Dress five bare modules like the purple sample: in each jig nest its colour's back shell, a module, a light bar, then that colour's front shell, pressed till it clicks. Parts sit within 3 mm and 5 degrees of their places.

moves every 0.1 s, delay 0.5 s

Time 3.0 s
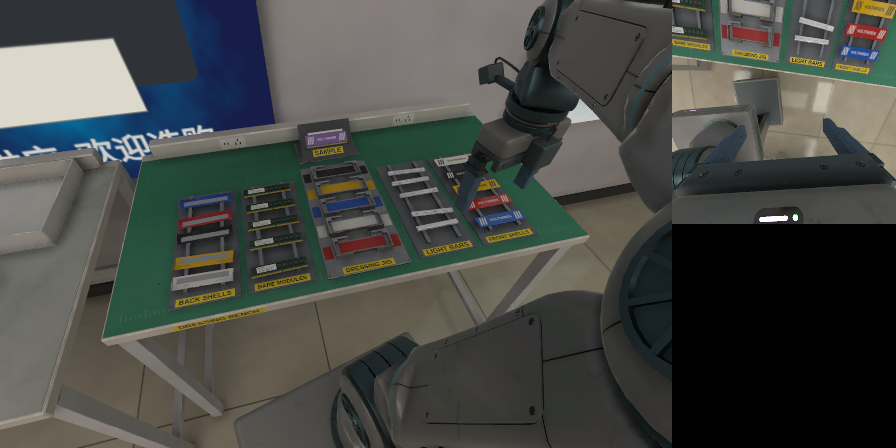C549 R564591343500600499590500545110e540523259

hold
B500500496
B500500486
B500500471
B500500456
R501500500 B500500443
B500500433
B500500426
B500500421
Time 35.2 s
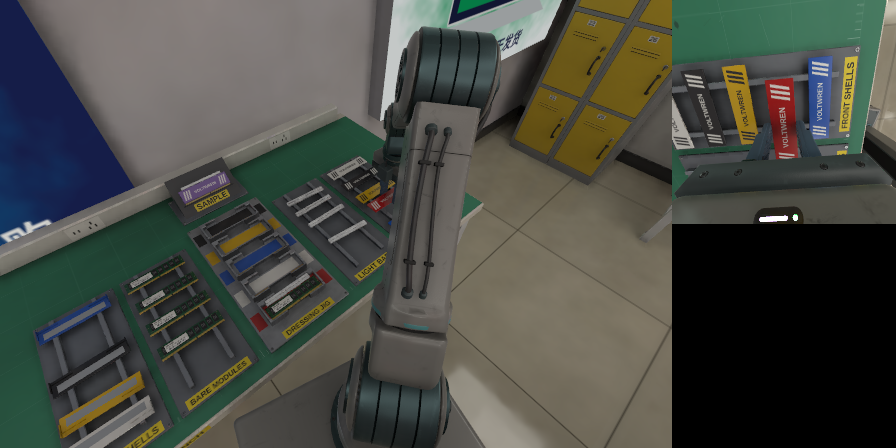C549 R538656408501600501565500424034e532542340

R463500457
R463500457
R463500457e489490476
R463500457e489491477
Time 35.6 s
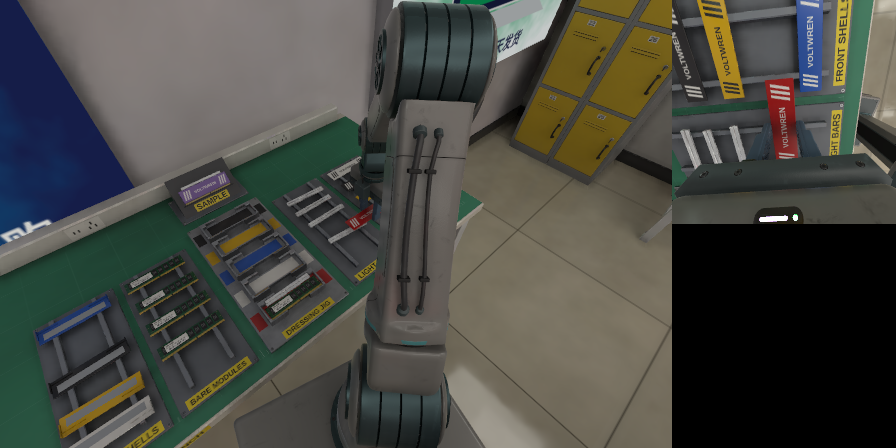C549 R521655389501600500564499424034e523532327

R463500457e489492478
R462500458
R463501458
R465504460
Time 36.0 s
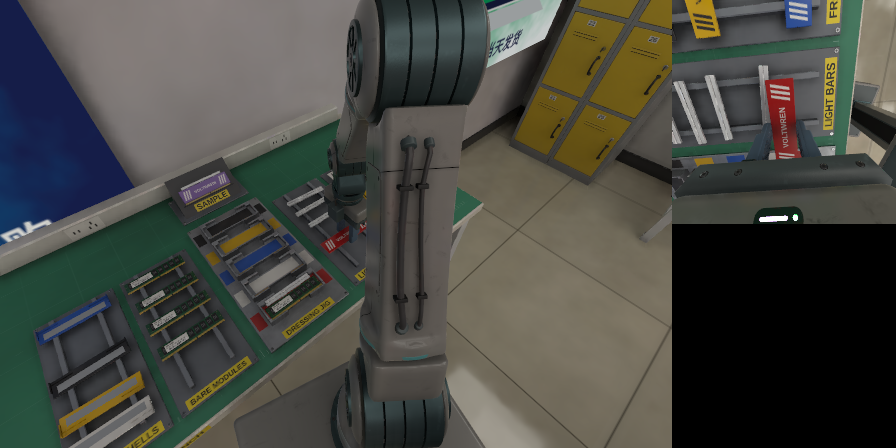C549 R509655374501600500564500423034e518528320

R469507463
R477512473
R486514483
R494511493
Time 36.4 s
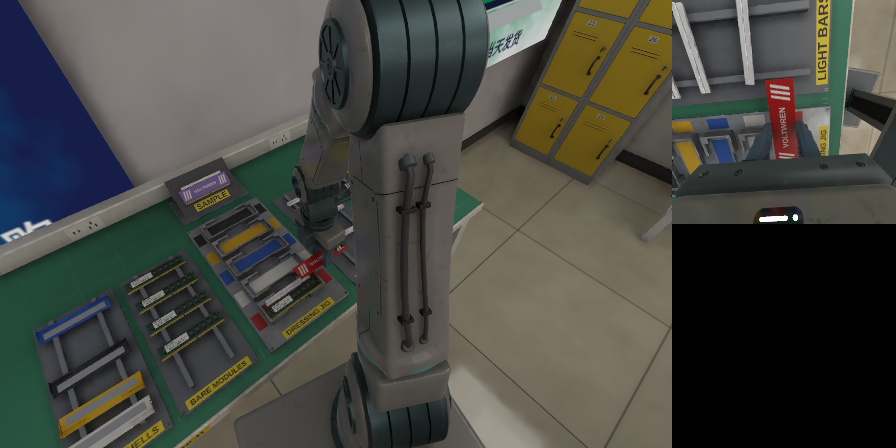C549 R494655357501600501564500424034e513525310

hold
hold
hold
hold
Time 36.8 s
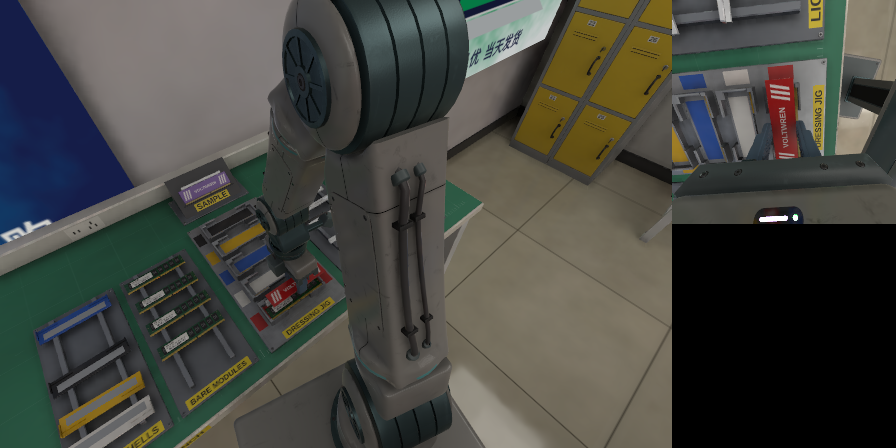C549 R481658343501600501564500423034e508524306

R500503500
R500506500
R500507500
R500504500
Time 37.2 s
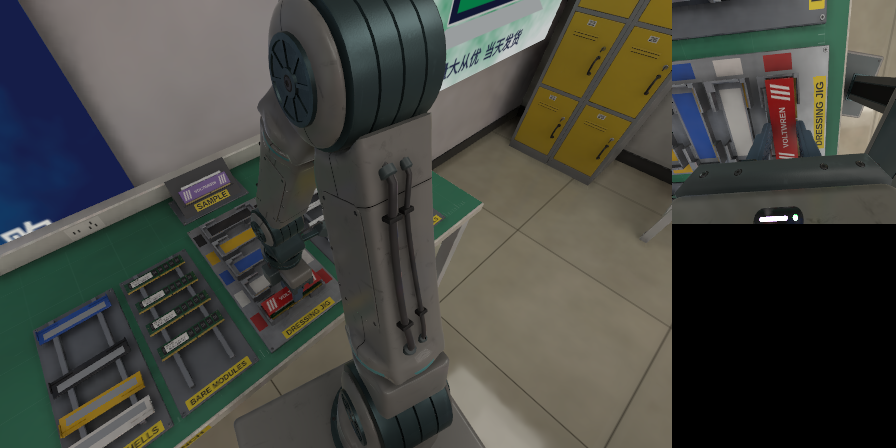C549 R480661341501600500564500424034e506525308

R500503500
R500503500
hold
hold
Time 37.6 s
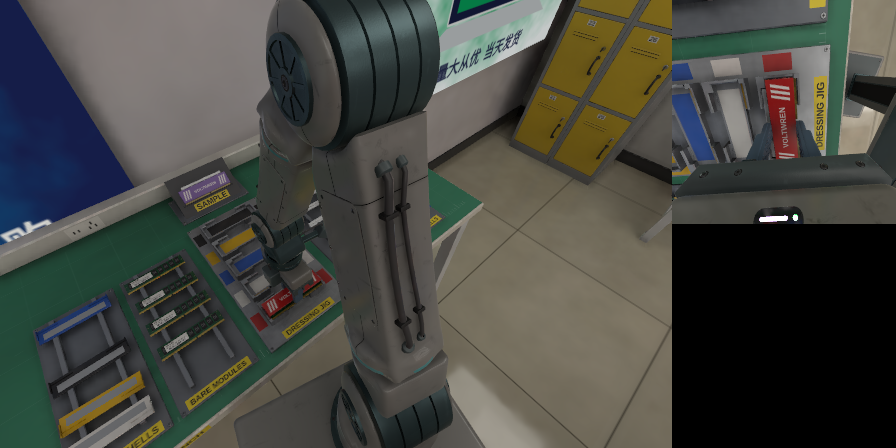C549 R480662341501600500564500424034e505525309

R500500500500500500510
R500500500500500500507
hold
hold
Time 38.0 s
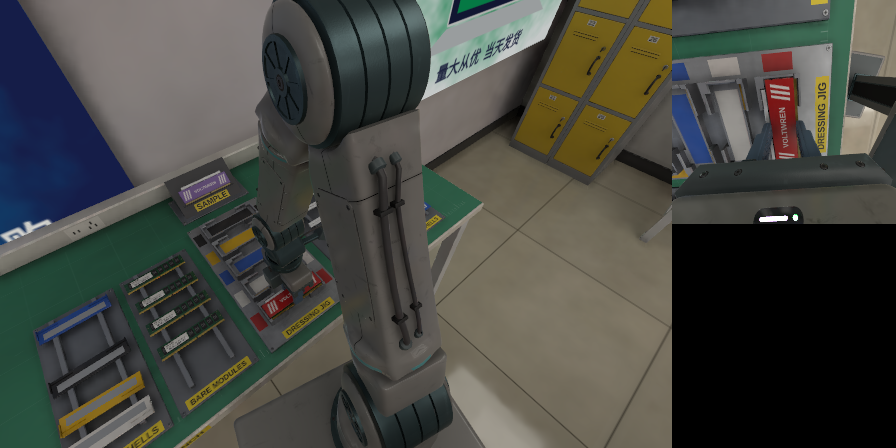C549 R480664341501600500564500424034e504526311

hold
R500498500
R500495500
R500495500
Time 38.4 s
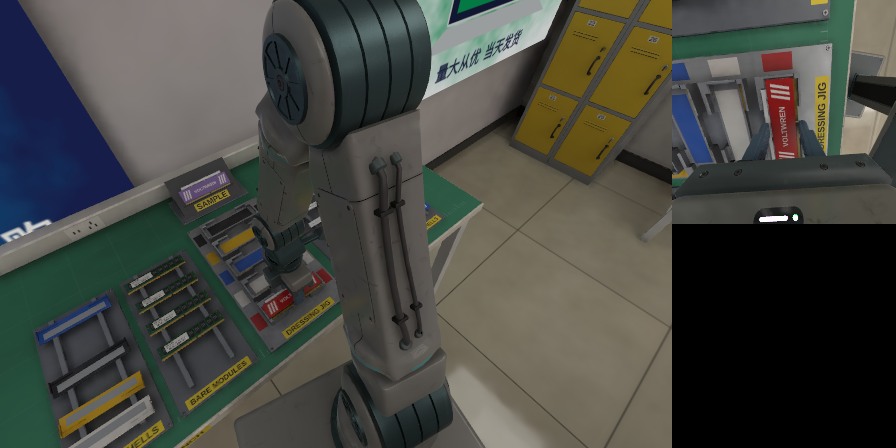C549 R480663341501600500564500423041e504526311

R500497500
hold
hold
R500500500500500500473
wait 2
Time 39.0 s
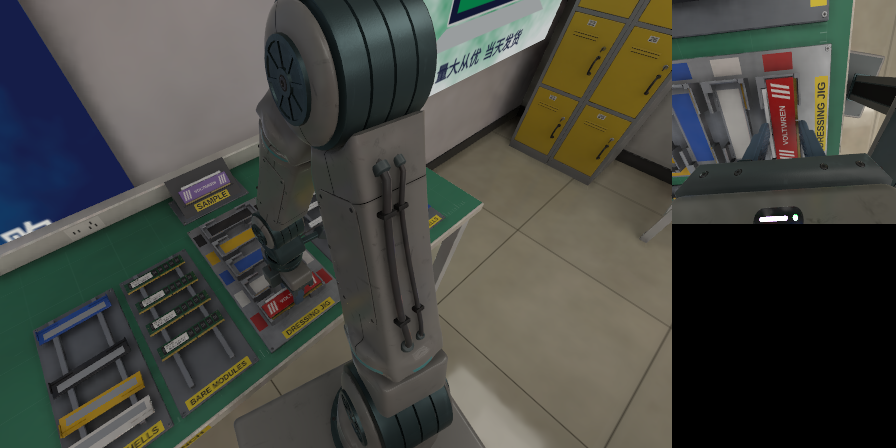C549 R479662341501600500564500424041e505525309

hold
R501501500
R501505500
R501508500
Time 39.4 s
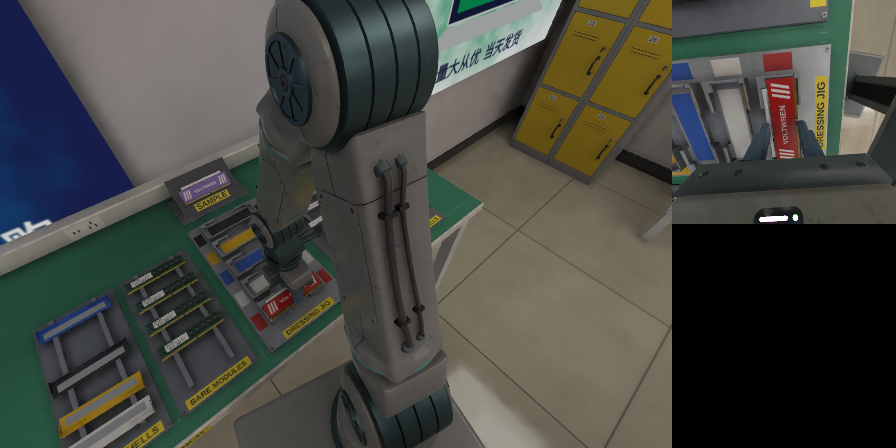C549 R479662341501600500564500424023e505525309

R500509500
R500509500
R500510500
R500510500
hold
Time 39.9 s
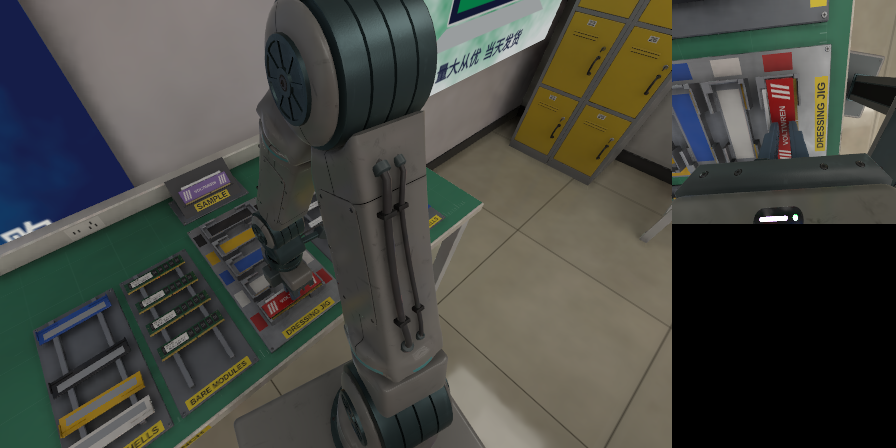C549 R480663341501600500564500424014e504526311

hold
R500499500
R498489499
R491481492
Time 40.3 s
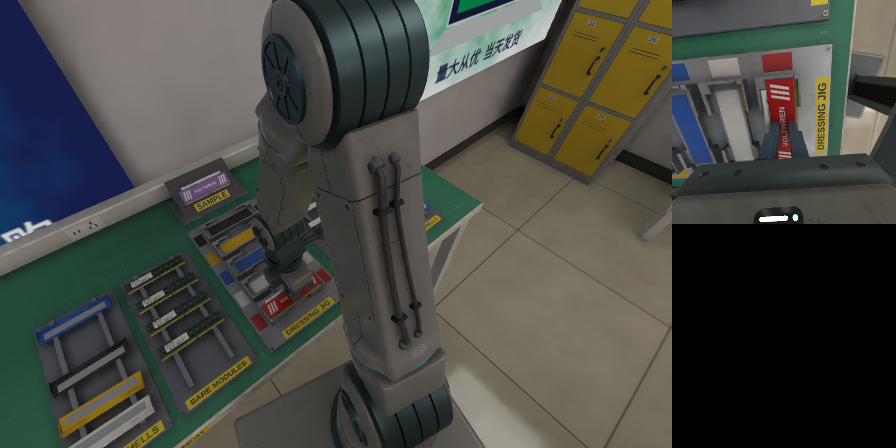C549 R479664342500600501564500423014e504526311

R481477482500500500530
R470483473
R462491467
R459497463500501500500
R458499462
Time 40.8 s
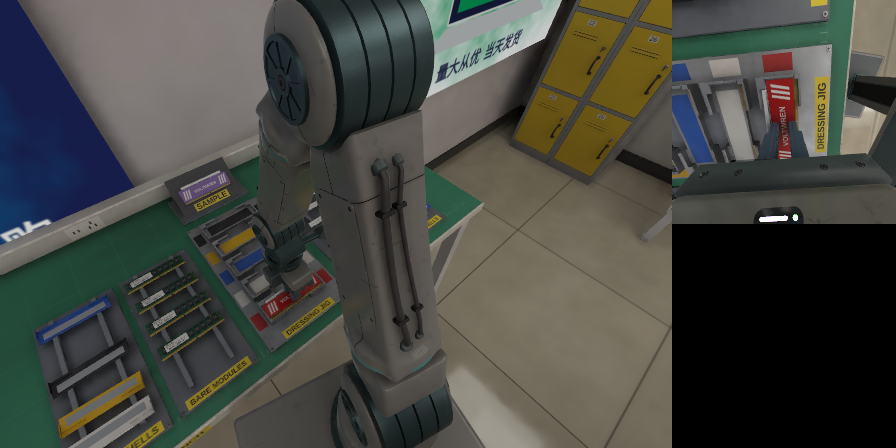C549 R480662341501600500564500424014e505525309

R458500462
R458500462
R458500462
R458499463e478506498
